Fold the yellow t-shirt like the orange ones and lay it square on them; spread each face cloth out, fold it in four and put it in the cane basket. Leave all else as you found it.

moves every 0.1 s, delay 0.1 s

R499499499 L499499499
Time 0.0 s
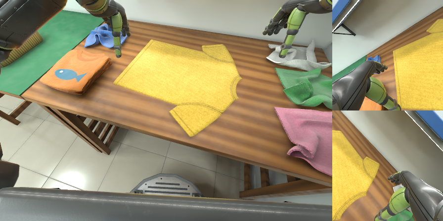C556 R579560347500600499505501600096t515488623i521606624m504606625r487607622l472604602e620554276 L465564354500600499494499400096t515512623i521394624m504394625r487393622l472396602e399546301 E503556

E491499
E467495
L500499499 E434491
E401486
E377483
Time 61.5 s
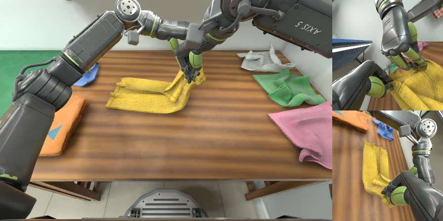C552 R518566328521598498430517570000t511545623i522548625m502549625r487547622l472549609e597535297 L520566354550587502414550507000t514464625i522449626m502448626r487453622l472451609e426561309 E500552

hold
hold
hold
R495496500500500499500 L495495499500500499500
R490492500500500498500 L490492500500500498500
R484488500500500497500 L485489501500500497500
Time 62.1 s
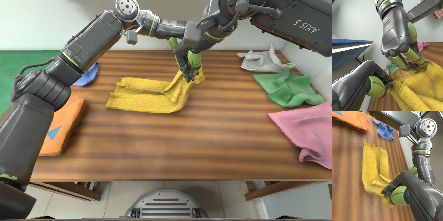C552 R516565328522598497430517570000t511545623i522548625m502549625r487547622l472549609e594534299 L518565355551586502414551506000t514463625i522448626m502448626r487453622l472451609e424561308 E500552

R481486501500501497500 L481487501500500496500
R479488501500500497500 L479487500499500495500
R479490501500500497500 L479489501499500496500
R479492501500500497500 L480493501500501497500
R480495502500500497500 L480496502500500497500
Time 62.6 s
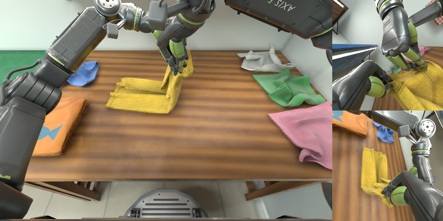C552 R505560329527596497432522570000t512545623i522548625m502549625r487547622l472549609e581528303 L508559356557582501418557506000t514463625i522448626m502448626r487453622l472451609e418563306 E500552

R480498502500500497500 L480498501500500497500
R479500501500500497500 L479500501500500498500
R478503501500500497500 L478502501500500498500
R478505502500500497500 L478505502e488504494
R479506502500500497500 L479506502500501499500e489502494
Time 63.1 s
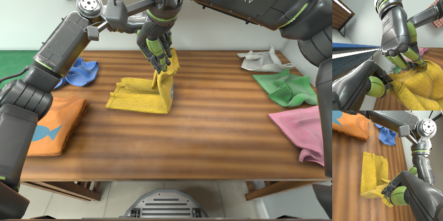C552 R495560331533594496433526569000t512545623i522548625m502549625r487547622l472549609e571526306 L498560357561580501421560506000t514463625i522448626m502448626r487453622l472451609e413565304 E500552

R480507501500500497500 L480506501500501499500
R481508501500500497500 L481507501
R481509501500500497500 L482509501
R482510501500500498500 L483510501
R483512501500500498500 L484512501
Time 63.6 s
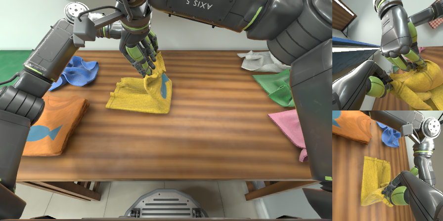C552 R484565332538592496435530569000t512546623i522548625m502549625r487547622l472549609e557526307 L487565358562579500421561507000t514463625i522448626m502448626r487453622l472451609e408568301 E500552

R486512501500500497500 L486512501
R488511501 L488510501
R492509500500500499500 L491508500
R495506499500500499500 L495506500
R498502499
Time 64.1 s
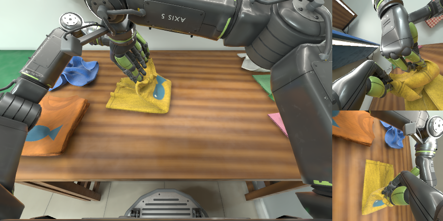C552 R477571333542591495436533569000t512546623i522548625m502549625r487547622l472549609e549528308 L480571359562579500421561506000t514463625i522448626m502448626r487453622l472451609e406571299 E500552

hold
hold
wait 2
L502499499
R502499499 L503499499
hold
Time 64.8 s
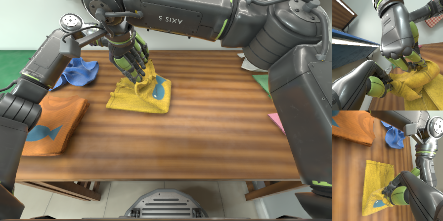C552 R477572333542591495436534569000t512546623i522548625m502549625r487547622l472549609e548528308 L480571359561579500421561506000t514463625i522448626m502448626r487453622l472451609e406571298 E500552

hold
hold
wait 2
Re499495500 Le498497499
R501500499e500493501 L501500499e498494498
Re500493502 Le499493497
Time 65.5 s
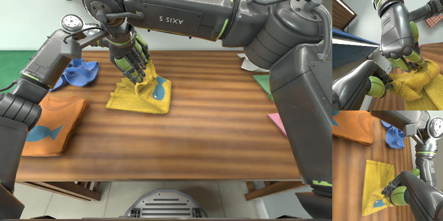C552 R477573333542590495436534569000t512546623i522548625m502549625r487547622l472549609e548528308 L480572359561579500421561506000t514463625i522448626m502448626r487453622l472451609e405572298 E500552

Re500493503 Le500493497
Re500492503 Le501492497
Re500492503 Le501491497
Re500492503 Le501491497
R501499499e500492503 Le501490497
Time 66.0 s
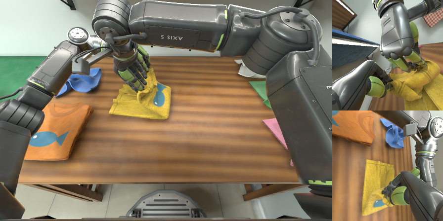C552 R477583333542590495436534569000t512546623i522548625m502549625r487547622l472549609e549533309 L480583359561579500421561506000t514463625i522448626m502448626r487453622l472451609e405576297 E500552

Re500491502 Le502489497
Re499490502 L501498499e502489497
Re499492502 Le502490498
Re499494501 Le502492498
R501498499e499496501 Le502495499
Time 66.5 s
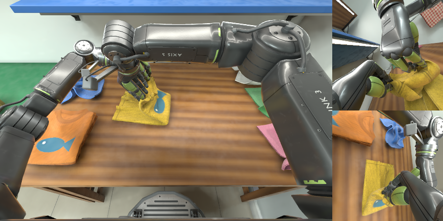C552 R477592333542590495436534569000t512546623i522548625m502549625r487547622l472549609e549538310 L480591359562579500421561506000t514463625i522448626m502448626r487453622l472451609e406580295 E500552

Re498498501
hold
hold
hold
hold
R497501499500500499500 L497501500
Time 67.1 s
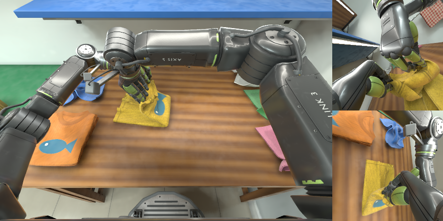C552 R477594333542590495436534569000t512546623i522548625m502549625r487547622l472549609e549539310 L480594359561579500421561506000t514463625i522448626m502448626r487453622l472451609e406581295 E500552

R493505499 L493505500500499500500
R489510500500500498500 L489509500
R487513500500501498500 L488512500
R486515500500501498500 L488515501
R487515500500500498500 L488515501
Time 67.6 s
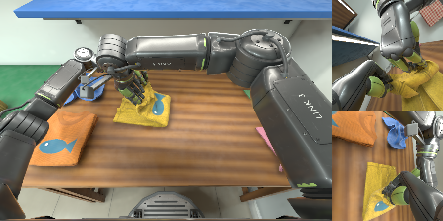C552 R473598333545589495437536569000t512546623i522548625m502549625r487547622l472549609e543541310 L476598359562579501421561506000t514463625i522448626m502448626r487453622l472451609e405583294 E500552

R488516500500500498500e480516498 L489515501
R489516500500500498500e481521498 L490516500500500501500
R490515500500500498500e483518497 L492515500500500502500
R492513500 L494513500
R495510499500500499500 L496509500500500502500
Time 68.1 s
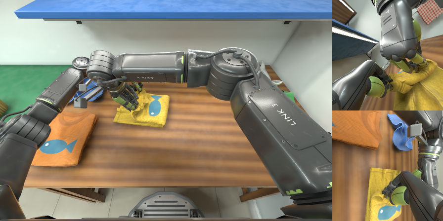C552 R465609333549587494439539569000t512546623i522548625m502549625r487547622l472549609e532550308 L469608360561580501421560506000t514463625i522448626m502448626r487453622l472451609e406585292 E500552

R497506499 L498506500500500502500
R499502499
hold
hold
hold
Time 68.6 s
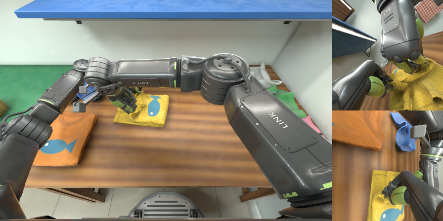C552 R464611333549587494439539569000t512546623i522548625m502549625r487547622l472549609e531551308 L468611360559581501419559506000t514463625i522448626m502448626r487453622l472451609e406585293 E500552

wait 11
R501499499
hold
hold
hold
R502499499500500501500t508534480i496479489m503490495r500502500l500501501 L501499499501500502500t506461479i497524488m503512493r500498500l500498501
R503499499501500503500t506514493i498495497m502501498r500511501l499509502 L502499498501500504500t503479491i499505498m502500497r499489501l498491502
R503498499501499505500t504487500i501515501m502516500r499520501l499520501 L503498498501500506500t501505499i500487501m501486499r500479501l499481501
R503498499501499506500t504471503i500522501m501518500r500519500l500523500 L503498498501500507500t500517500i499482500m499482499r500479500l500479500
R502499499501500506500t505466505i499526501m501513501r501511499l501515499 L502499498501500508500t500521501i499481499m500484499r501486499
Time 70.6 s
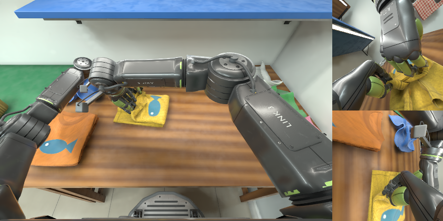C552 R464611333545589495437536569000t510551619i522550624m503559625r486561623l471563611e534551309 L468611360554584502416554506007t515462623i522441627m504440625r487438623l471438610e405585293 E500552

R502500499501500506500t506470503i498521499m501510500r501509499l501507499 L500500498501500508500i499488498m500491500r501492499l501492499
R500500500500500507500t501491501i499507500l501502499 L499499498500500508500t500504500i500496499m500497500l501496499
R499500500500500507500t500501500i500500501 L499499497500500508500i500501499
R498501500501500506500 L498499497501500508500
R497501500501500506500t499503500i500498500 L496500498501500508500
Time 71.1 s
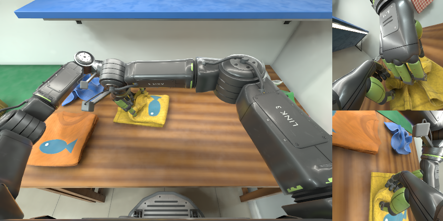C552 R464612334534594496433527569039t516519625i521574626m504572625r487573622l472574609e540553310 L467612360541591502409540507037t515479624i521427625m504427625r488427622l472426609e404581293 E500552

R497501500501500507500 L496499498501500508500
R496500501501500507500 L495499499501500508500
R494500500501500507500 L493500499500500508500e496490502
R492501501501500508500 L491500499500500508500
R490501501501500508500 L489500499501500509500
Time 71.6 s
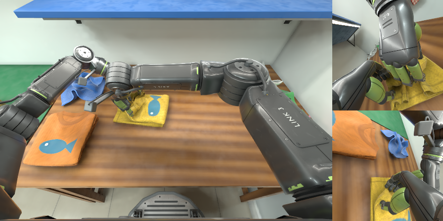C552 R460613334522598498430517569036t515521625i521572625m504572625r487573622l472574609e543555311 L463612359526596503404526507037t515479624i521427625m504427625r488427622l472425609e402577294 E500552

R488500501501500507500 L488500500501500508500
R487501500501500506500 L487500500500500507500
R487501499500500506500 L487499500500500506500
R488500500500500505500 L487499500501500505500
R488499500501500503500 L487500501501500504500
